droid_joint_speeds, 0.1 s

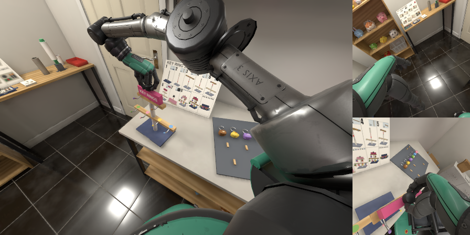R joints 114 -5 -132 39 118 -116 148, 549 -120 1109, -1 -2 -100, -49 -87 3, 23, tips 13 27 123, 23 66 125, 6 64 125, -10 43 56, -22 42 51. L joints 81 132 -40 126 108 -82 41, 250 464 1276, 11 -17 -98, -82 -57 1, 96, tips 15 12 123, 21 -106 124, 4 -106 125, -13 -107 122, -28 -104 102. Torso joints 319. Base. Head -25 43. Camera 96 -33 1378, 63 -31 -71, -42 -91 2

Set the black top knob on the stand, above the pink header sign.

[-0.08, -0.12, -0.13, -0.27, 0.08, -0.08, -0.06, 0.92, 0.000, 0.000, 0.000, 0.000, 0.000, 0.000, 0.000, 0.000, 0.000, 0.000, 0.000, 0.000, 0.000, 0.000, 0.000, 0.00, 0.00, -0.01, -0.02, 0.00, 0.00, -0.01, 0.00, 0.000, 0.000, 0.000, 0.000, 0.000, 0.000, 0.000, 0.000, 0.000, 0.000, 0.000, 0.000, 0.000, 0.000, 0.000, -0.002, 0.000, 0.000, 0.00, 0.00, 0.00]
